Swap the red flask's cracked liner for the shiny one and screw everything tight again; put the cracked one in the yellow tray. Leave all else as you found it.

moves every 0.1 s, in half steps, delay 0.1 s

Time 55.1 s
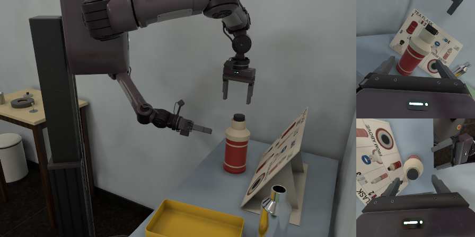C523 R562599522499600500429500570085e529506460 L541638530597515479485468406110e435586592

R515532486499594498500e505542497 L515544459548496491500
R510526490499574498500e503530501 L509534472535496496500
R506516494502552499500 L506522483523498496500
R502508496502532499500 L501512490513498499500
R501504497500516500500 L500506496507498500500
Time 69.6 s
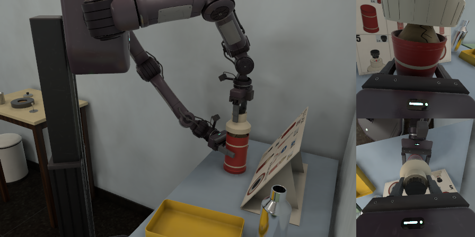C523 R565614524501600500560500580058e527506471 L569651520571515431430500428093e470580581

R486430485500530500500 L496496498
R474454467500528500500
R457484442500526500500
R448512426500524500500
R446532423501524502500
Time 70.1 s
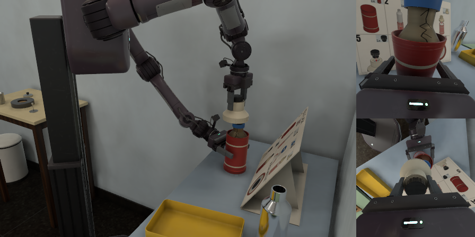C523 R557603513501600500581499559058e527496454 L569651520571515431430500428110e470580581

R451552431501522502500
R459570445498518501500
R469584458498512501500
R474590467500510500500e508570477
R478592471502510499500e504584475 L498490501
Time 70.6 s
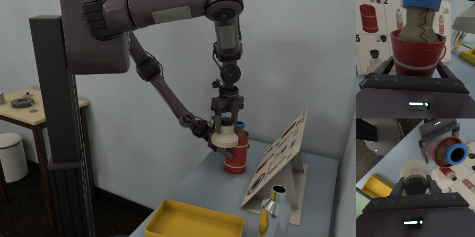C523 R547624498500600500589500546058e529508442 L569651520571515431430500428110e470580581

R478594471502508499500e498592473 L497478499
R477594472500508500500e492594475 L497458499
R477592472499510498500e490578487 L499434498
R480586474499508498500e490562499 L498418501
R482576478500506500500e486560496 L498414501
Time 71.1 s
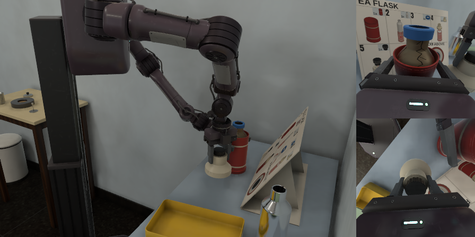C523 R542648491500600500592500538058e528527437 L570639519571515431430500428110e469577591

R486560485500506500500e485554495 L497426499500500500462
R492544491 L497442499
R496528498 L497462499
R497516499 L500478500
R498508501502500499524 L498490501
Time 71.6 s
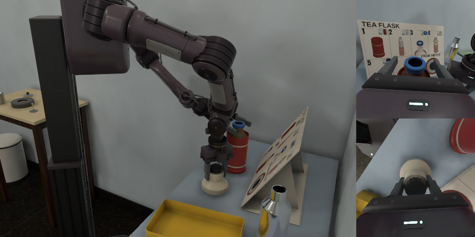C523 R540662488500600500593500536058e525540437 L570624519571515431430500428081e467570604

L498494501
R497500499
hold
hold
hold
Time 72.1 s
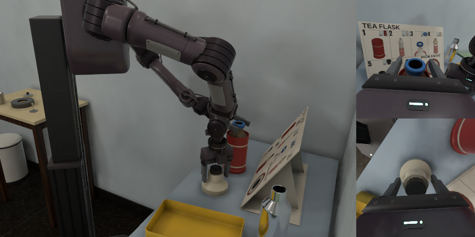C523 R540662488500600500593500535082e524540437 L570623519571515431430500428072e467570604

hold
hold
R499490498 L497498499500500500472
R499478498
R499462498
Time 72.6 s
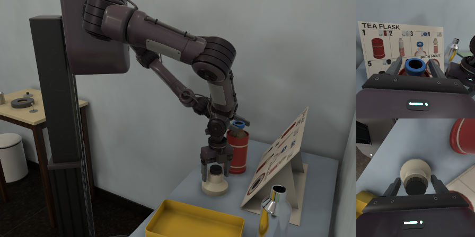C523 R540660488500600500594500535082e525539436 L570623519571515431430500428072e467570604

R498448501
R499438503
R501430506498498501484
R509428516
R517434525500498500500 L497496499502502499494
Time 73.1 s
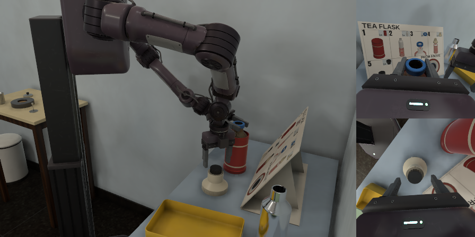C523 R541645489500600500593500536082e526531432 L570623519571515431430500428049e467570604

R519436533500496500500 L497484499
R523438535500494500500 L495470503500500500500
R524438537 L481468516
R521440536500496500500 L465474532
R522442538499496498500 L446488550
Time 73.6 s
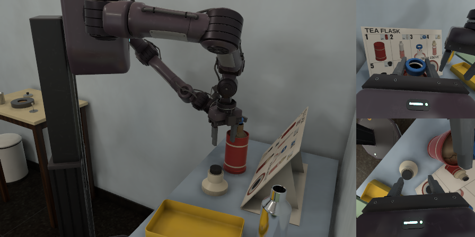C523 R548626499500600500592500540066e528521437 L566617523571515431430500429049e464567611

R526446540497494499500 L433502564
R532454546498494501500 L436526561
R536464553500494500500 L451552547
R539474556502494499500 L471578526
R538484554500492500500 L490592506
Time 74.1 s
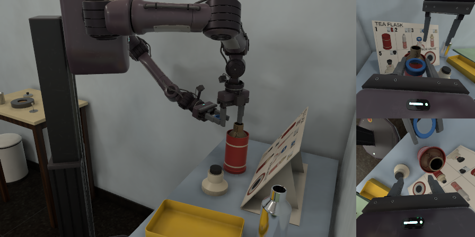C523 R557615514500600500589500545066e530516451 L552628537570515431430500429049e454566616

R533490545500494500500 L496580498
R528490537502496499500 L499556498
R518492527502496499500 L497534499
R510494517 L496518498
R505496509500498500500 L496508498
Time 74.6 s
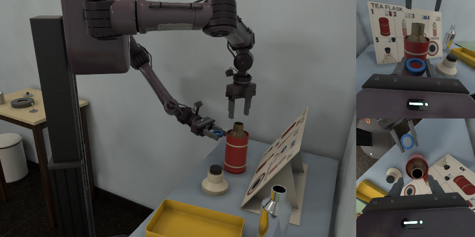C523 R565613524500600500587500549066e529516464 L552643537571515431430500429049e456573608

R502498503
R500498500
R499498498
hold
hold
